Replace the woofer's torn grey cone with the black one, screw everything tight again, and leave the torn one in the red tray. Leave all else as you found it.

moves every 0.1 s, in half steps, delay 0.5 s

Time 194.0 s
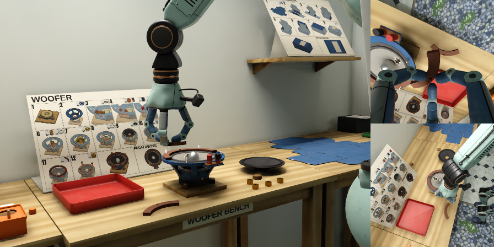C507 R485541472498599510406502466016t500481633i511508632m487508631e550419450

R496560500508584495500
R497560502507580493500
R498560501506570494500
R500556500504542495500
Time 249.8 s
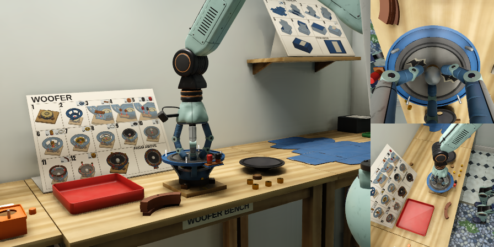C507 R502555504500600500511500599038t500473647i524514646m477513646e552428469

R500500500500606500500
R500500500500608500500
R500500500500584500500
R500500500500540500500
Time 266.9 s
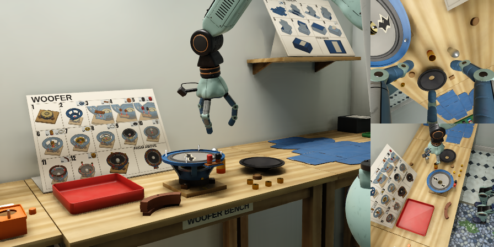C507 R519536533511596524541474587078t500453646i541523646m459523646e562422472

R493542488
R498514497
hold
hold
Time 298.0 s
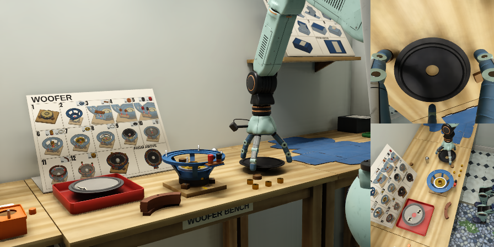C507 R558571546500600500547500588142t500414644i576544644m424544643e575438496

Rt500503500m505497501
Rt500503500i496498500m504497500
Ri499500500m501499500
Rt500504502i494497502m506497503
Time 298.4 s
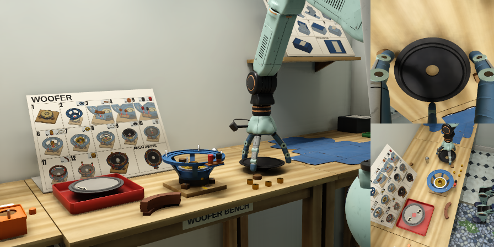C507 R558571546500600500547500588142t500417646i571540646m426543645e575438496

Rt500508502i489494503m511494504
Rt500510503i486492504m514492505
R500492500
R500480500
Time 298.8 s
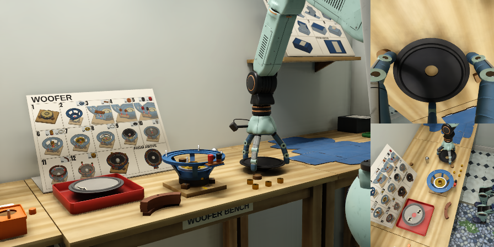C507 R558571546500600500547500588141t500421646i566538646m431540646e575438496

R500456500
R500426500i488493503
R498402497
R496388493
R477392482
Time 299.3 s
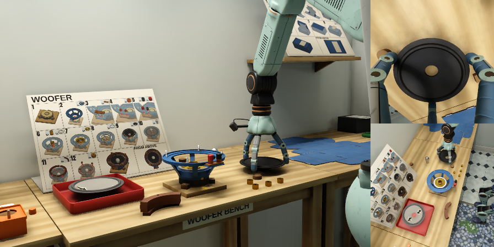C507 R558570546500600500547500588138t500422647i565537647m432539647e576437495

R451410463
R426440445
R410472436
R404494430
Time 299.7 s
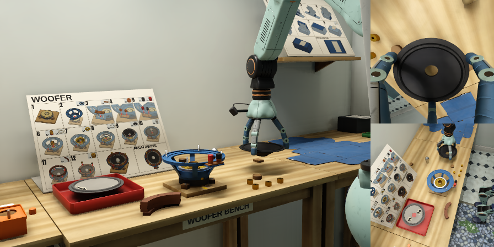C507 R558555546500600500547500588138t500422647i565537647m432539647e578428489

R402500427
R400500428
R403500428
R404508430
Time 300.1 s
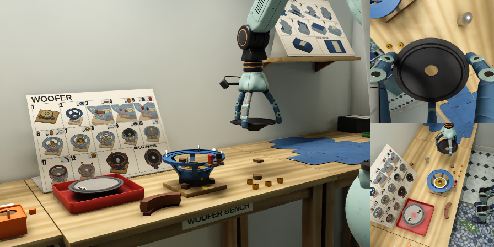C507 R548535538500600501547500588138t500422647i565537647m432539647e578417476

R404522430
R422540443
R446560463
R470564479
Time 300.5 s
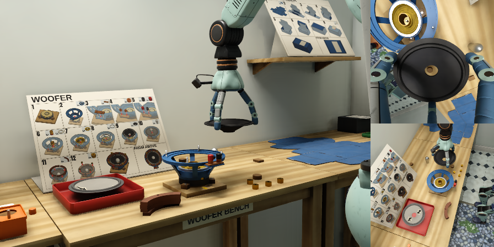C507 R526534522501600500547499588138t500422647i565537647m432539647e569416469

R487550491
R496528498
R500512500
hold
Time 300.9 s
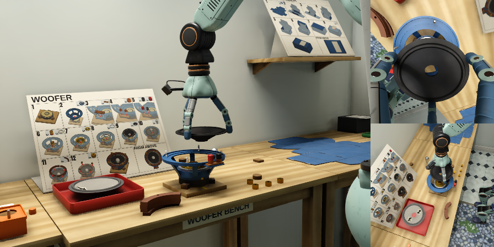C507 R507539507501600500547499588138t500422647i565537647m432539647e559420465

hold
hold
R499502503t500507502i490494502m510495503
R497506507t500506502i492495502m508496502
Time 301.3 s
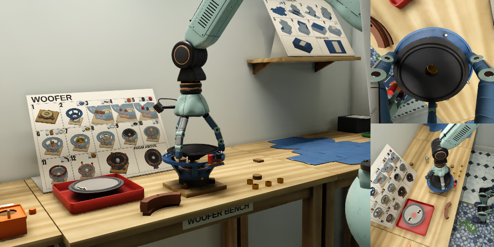C507 R502550504501600500547500588138t500422647i565537647m432539647e553425468

R499508506t500505502i494496502m507497502
R499506503m506497502
Rt500504501i495497502m505497502
hold
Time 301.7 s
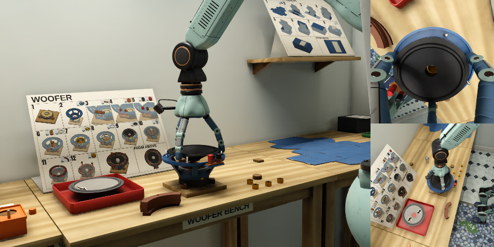C507 R502550504500600500547500588138t500422647i565537647m432539647e553426468

Rm504497502
Rt500503501i495497501
Rt500502501i496498501m503498501
Rt500501500i499499500m501499500
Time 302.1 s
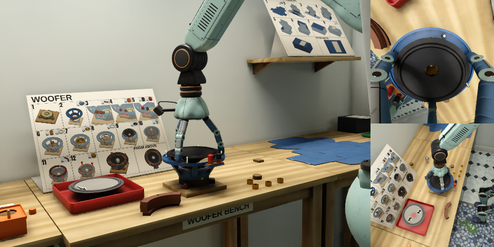C507 R502552505500600500547500588139t500421647i566537647m432540647e553427469

Rt500499500i501501500m499501500
Rt500497500i503502501m498502500
Rt500496499i504502500m497502499
Ri504503499
Ri503502498
Ri503502499
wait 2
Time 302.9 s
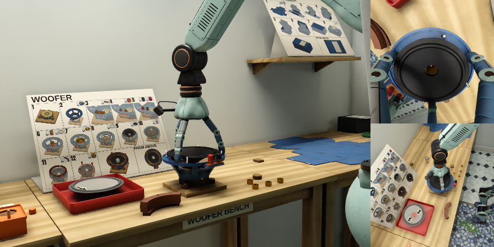C507 R502552505500600500547500588142t500419647i567538647m430540647e552427469

R500498500
R500484500
R500466500
R502452499
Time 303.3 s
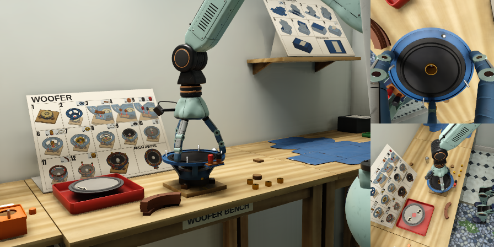C507 R502552505500600500547500588142t500416646i573541646m428542646e552427469

R500448500
R500468500
hold
R500500500
hold
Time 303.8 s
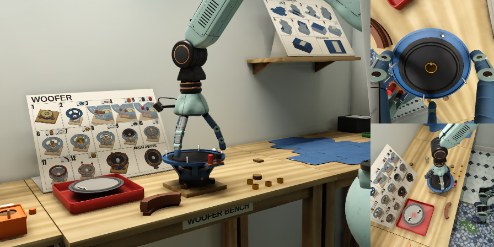C507 R502548505500600500547500588142t500416646i573541646m428542646e554425467

hold
hold
Rt500501500i499500500
Rt500501501m501499501
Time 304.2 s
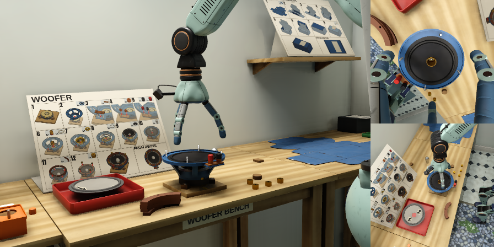C507 R502541505500600500547500588142t500416646i573541646m428542646e557421465

Rt500501501i498500501
Rt500501501
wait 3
Rt500506500i495497500m505497500
Rt500512500i490494500m511494500
hold
Rt500509499i492495499m509495499
Rt500506499i492495499m510495499
Rt500506500i491495500m510494500
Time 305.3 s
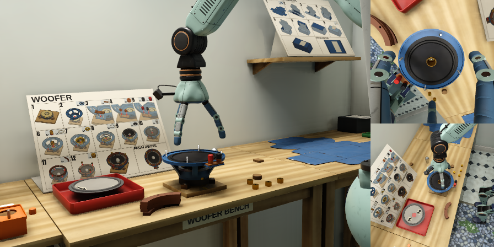C507 R502541505500600500547500588142t500418647i571541647m429541647e557421465

Rt500506500i490494500m511494500
Rt500507500i490494500m511493500
Rt500507500i490494500m511494500
Rt500508500i490494500m511494500
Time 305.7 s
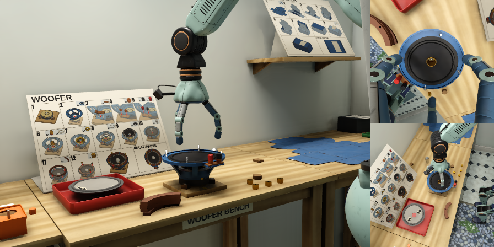C507 R502541505500600500547500588120t500431647i559534647m441534647e557421465

Rt500508500i490494500m511494500
Rt500509500i490494500m510494500
Rt500509500i490494500m510494500
Rt500511500i489494500m509495500
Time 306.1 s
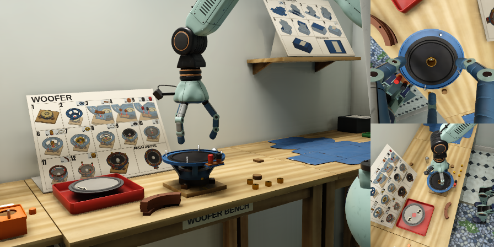C507 R502541505500600500547500588096t500439646i547527647m454526646e557421465

Rt500512500i495497500m504498500
Rt500512500i495497500m503498500
Rt500512500i497498500
Rt500502500i494497499m505497499
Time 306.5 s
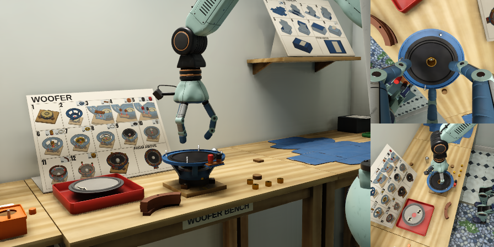C507 R502541505500600500547500588071t500449647i536521647m466520646e557421465

Rt500504500i498499500m501499500
Rt500503499i496498499m503498499
R502500503500496500500t500505499i497498499m503498499
R509500525500472500500t500502500i501501500m499501500
